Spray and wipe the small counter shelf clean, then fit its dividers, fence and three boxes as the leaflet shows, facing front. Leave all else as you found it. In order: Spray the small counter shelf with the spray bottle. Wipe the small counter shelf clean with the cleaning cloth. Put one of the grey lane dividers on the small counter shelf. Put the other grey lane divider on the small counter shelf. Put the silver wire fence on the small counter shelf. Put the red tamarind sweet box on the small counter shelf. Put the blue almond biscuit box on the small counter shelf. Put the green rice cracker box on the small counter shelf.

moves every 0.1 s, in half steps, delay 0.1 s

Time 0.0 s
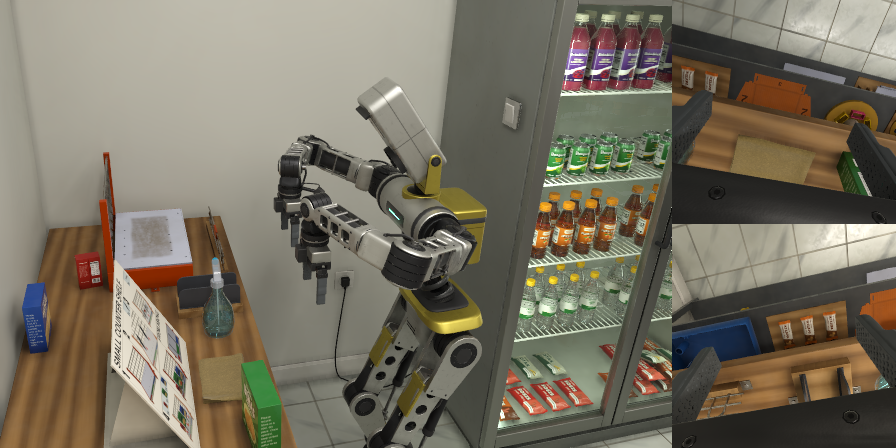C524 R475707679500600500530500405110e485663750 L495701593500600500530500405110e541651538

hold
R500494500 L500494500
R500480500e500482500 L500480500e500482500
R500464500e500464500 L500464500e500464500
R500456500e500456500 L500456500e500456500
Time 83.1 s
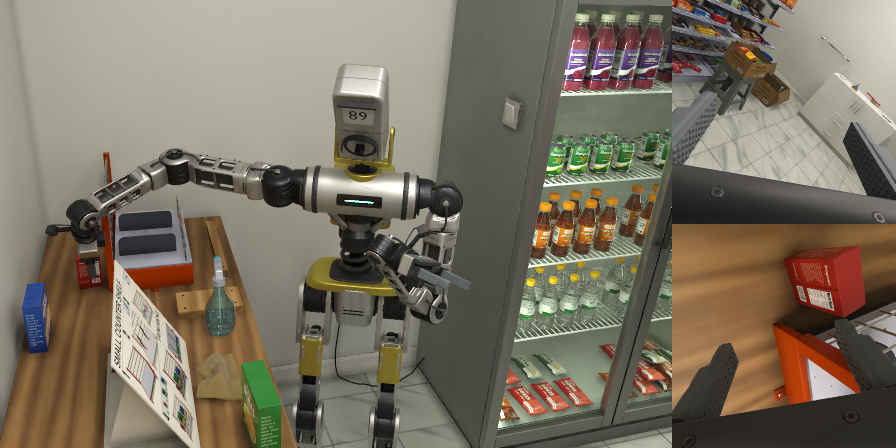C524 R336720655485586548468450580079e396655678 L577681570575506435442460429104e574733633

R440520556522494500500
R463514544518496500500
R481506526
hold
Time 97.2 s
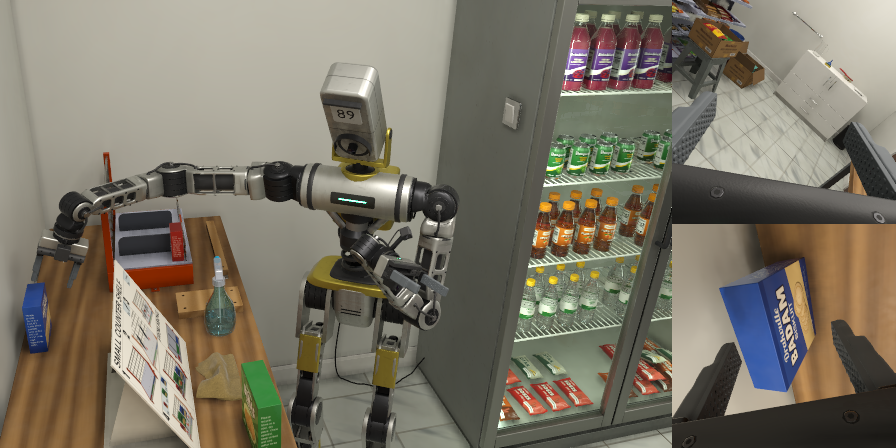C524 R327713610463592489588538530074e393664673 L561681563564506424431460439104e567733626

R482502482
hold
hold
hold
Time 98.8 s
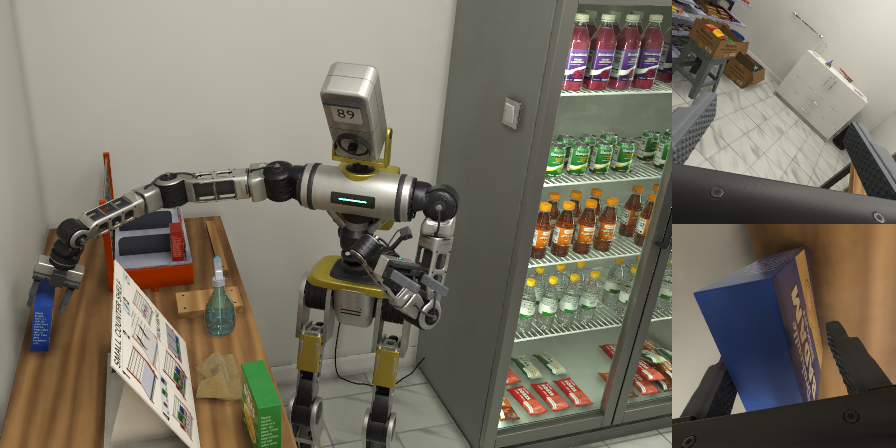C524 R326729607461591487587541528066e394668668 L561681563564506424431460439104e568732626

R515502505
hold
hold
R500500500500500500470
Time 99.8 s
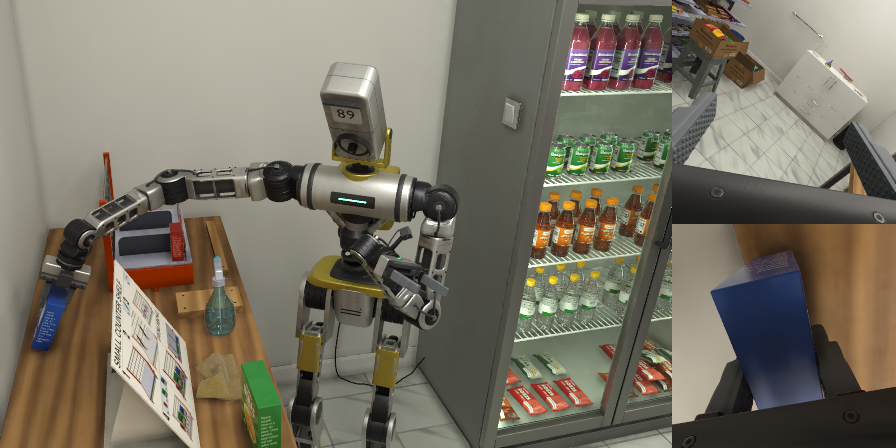C524 R328729608461591487587541528041e394667670 L561681563564506424431460439104e568732626

R532452513501500498500
R543438532500504496500
R551442547498506490500
R554448564495508487500
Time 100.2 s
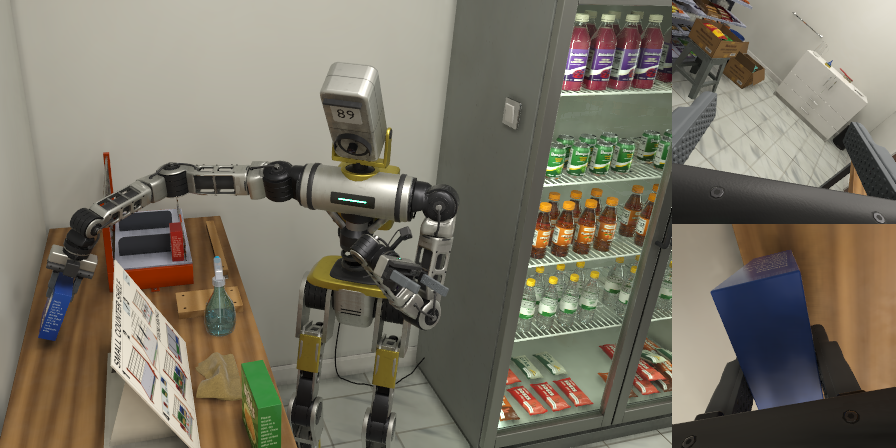C524 R333721611462592488588540527041e394663678 L561681563564506424431460439104e568732626

R557454576495512482500
R559460581494512480500
R559460581494512480500e532472582
R558458583494512480500e537480580
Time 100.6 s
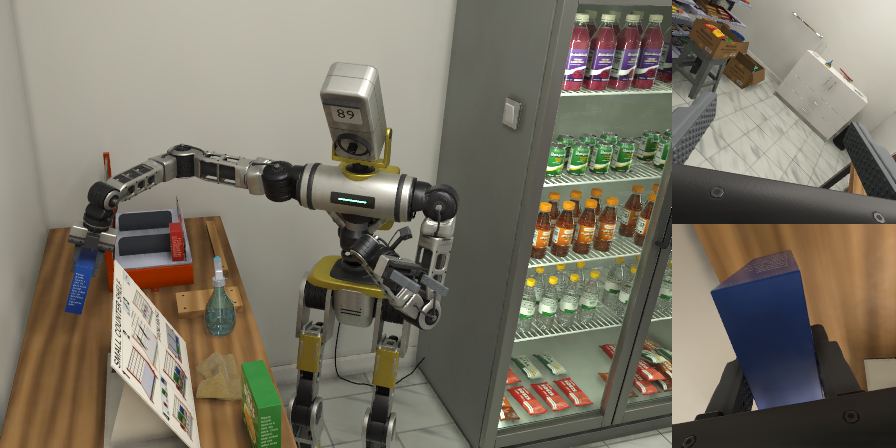C524 R345711626472595487593530519041e398655696 L561681563564506424431460439104e568732626

R558458583494512480500
R556456582496512480500
R553456583496510480500
R549456583496510480500
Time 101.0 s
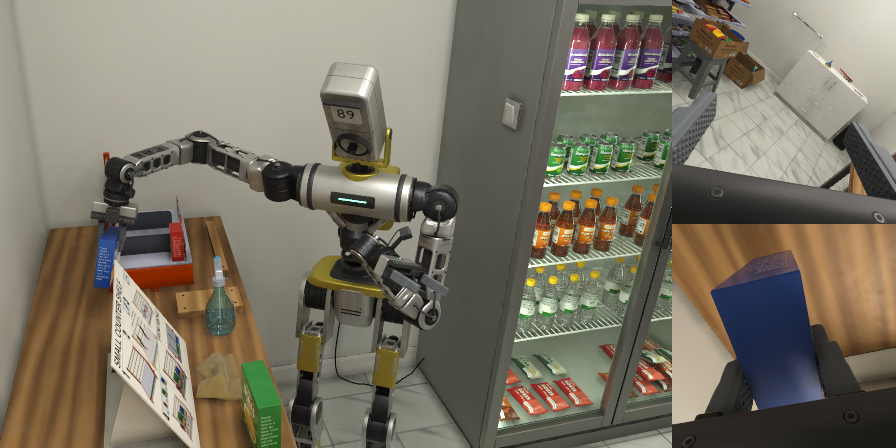C524 R358702644484598485598517509041e407651712 L561681563564506424431460439104e567732626

R543456587495508482500e554494559
R528462593496506485500e551498551
R512468599500502487500e546498542
R493474603e534494527
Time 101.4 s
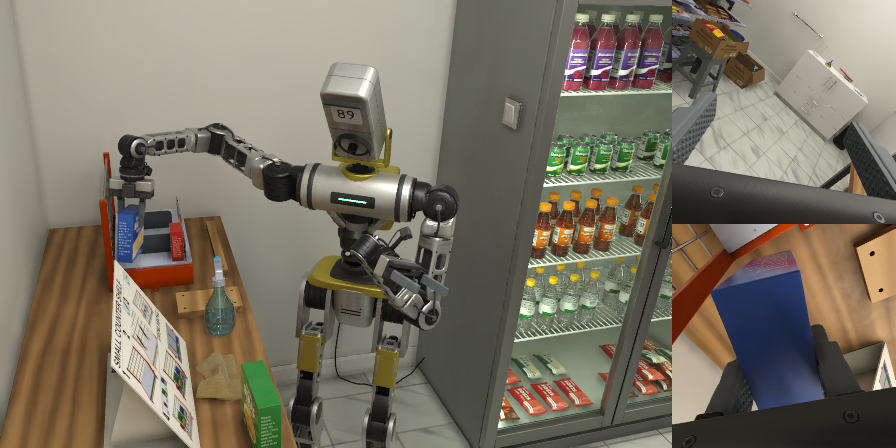C524 R367692666496598482600504502041e420649727 L561681563564506424431460439104e567732626

R478480602503496495500e524496518
R471486602e516498512
R468488600503494499500e510496507
R469488601504494500500e507492503
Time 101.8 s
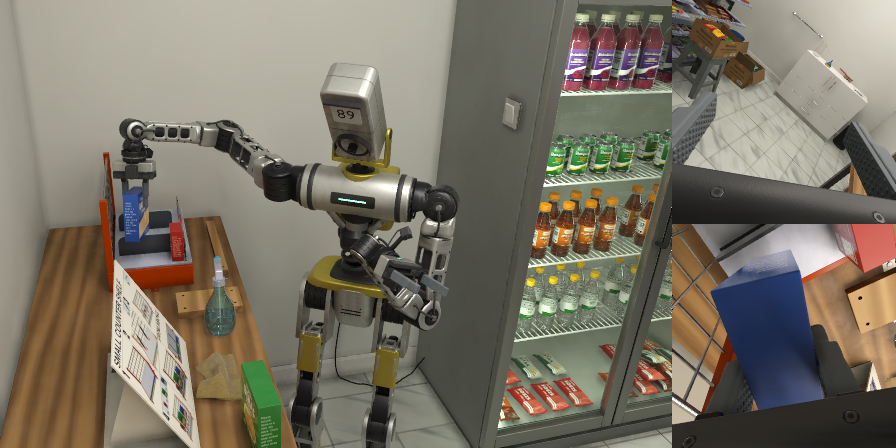C524 R363688685501599483600500504041e424648730 L561681563564506424431460439104e567733626

R471490602504494500500e498496499
R475492603506494501500
R481496604506492501500
R489498606506492501500
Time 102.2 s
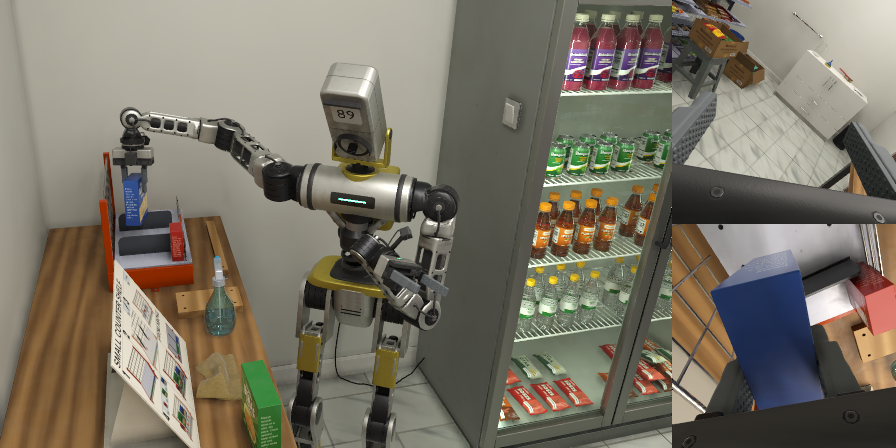C524 R356686711502599487599500510041e425647730 L561681563564506424431460439104e567733626

R495502607506492501500
R504506608508490502500
R511508607508490502500
R516510605510490503500
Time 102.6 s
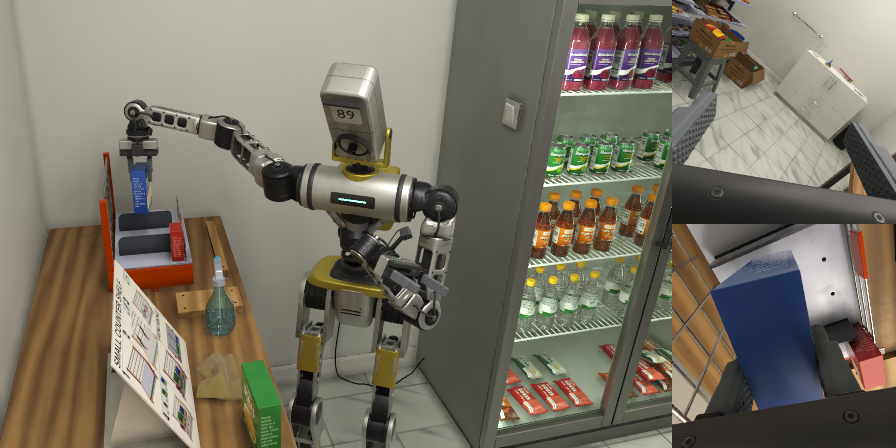C524 R356687734502600491599499517041e425646730 L561681563564506424431460439104e567733626

R521514603510490503500
R526516599507490503500
R526516590507490503500
R522514570508492502500
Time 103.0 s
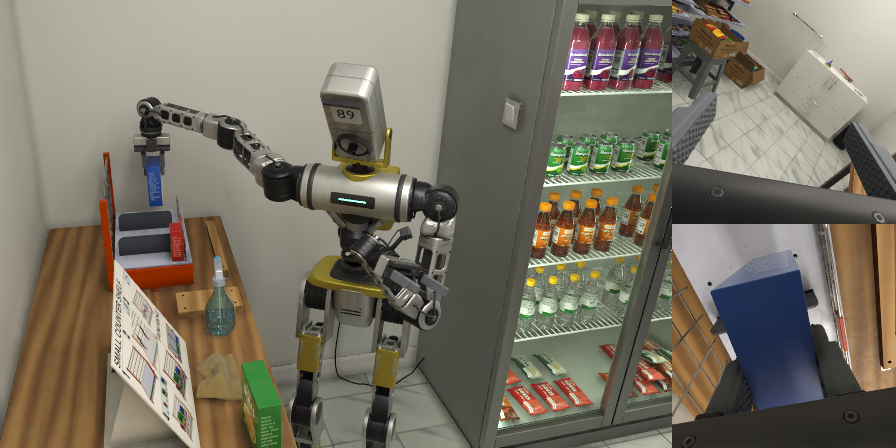C524 R360690754501600496597500524041e427646731 L561681563564506424431460439104e567733626

R516508550506494501500
R508504526
hold
hold
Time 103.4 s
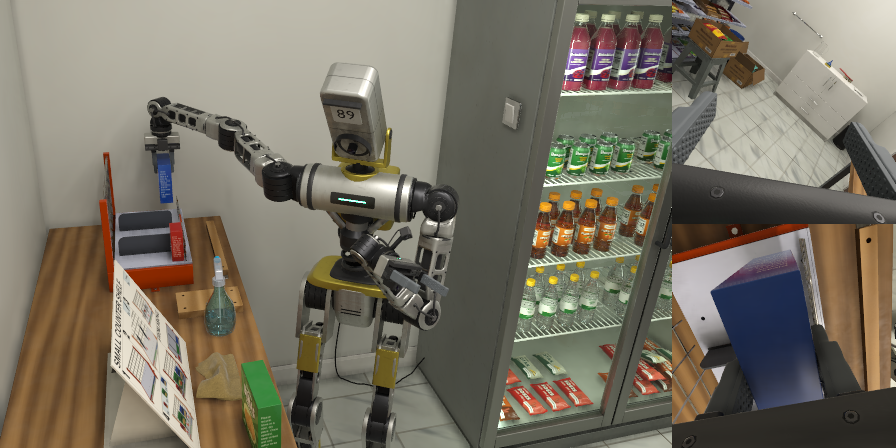C524 R364692765500600500596500528041e427647732 L561681563564506424431460439104e567733626

R501498498
hold
hold
R500524500e504520506
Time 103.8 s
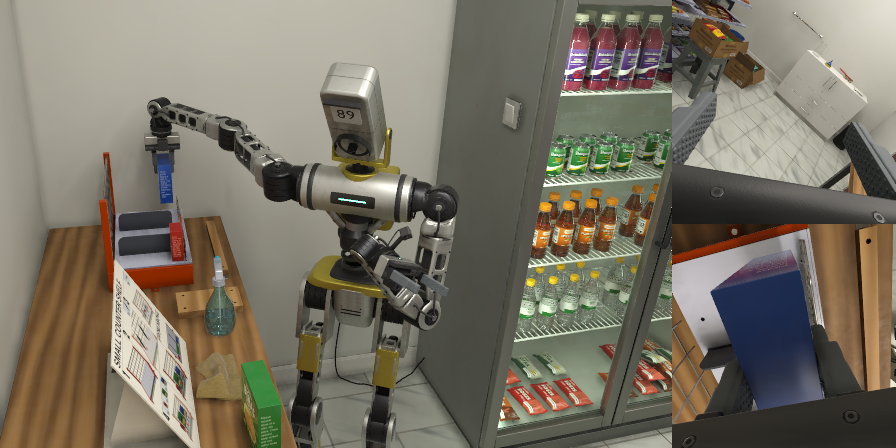C524 R364692765500600500596500528041e427647732 L561681563564506424431460439104e567733626

R502550501
R504560502
R504558500
R504550500
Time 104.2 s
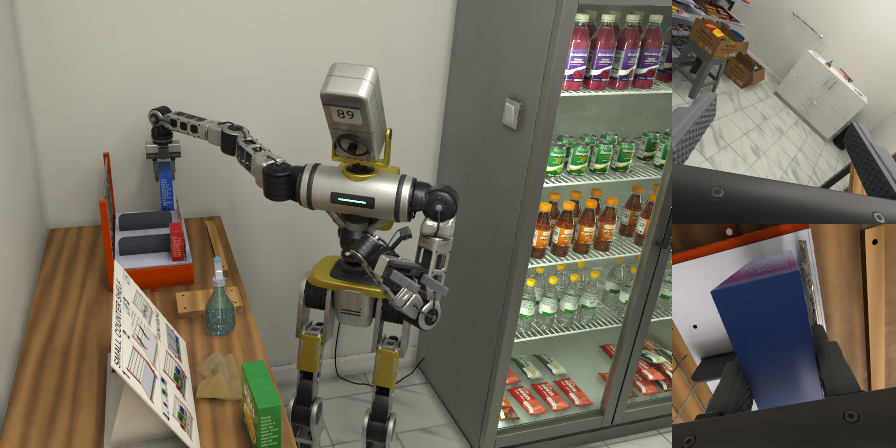C524 R364701765500600500596500528041e429653734 L561681563564506424431460439104e567733626

R504542500
R506532501
R506522501
R504512500
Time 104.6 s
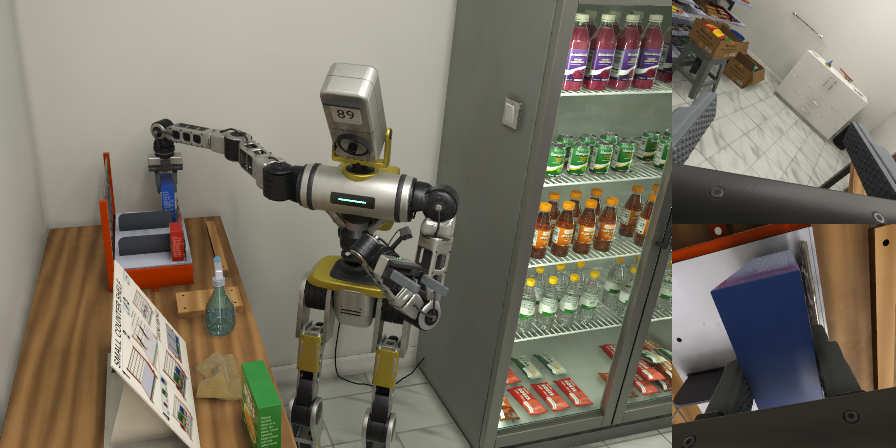C524 R365711765500600500596500528041e431658735 L561681563564506424431460439104e567733626

hold
hold
hold
R500502500500500500525
